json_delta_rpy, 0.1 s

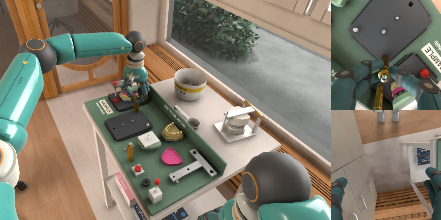R 436 -55 1081, 0 0 -100, 0 100 0, 126, tips 0 -75 146, 12 74 147, -12 74 147. L 479 584 960, 0 0 -100, -78 62 0, 8, tips 0 13 145, 12 -12 146, -12 -12 146. Camera 238 -143 1553, 35 68 -65, 91 -40 7

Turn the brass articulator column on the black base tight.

{"left": {"position": {"x": 0.3, "y": 0.5, "z": 0.0}, "rotation": {"roll": 0.0, "pitch": 0.0, "yaw": -12.4}, "grip": 0.00, "thumb": {"thumb_x": 0.0, "thumb_y": -1.4, "thumb_z": -0.3}, "index": {"index_x": 0.0, "index_y": 1.1, "index_z": 0.0}, "middle": {"middle_x": 0.0, "middle_y": 0.1, "middle_z": -0.9}}}
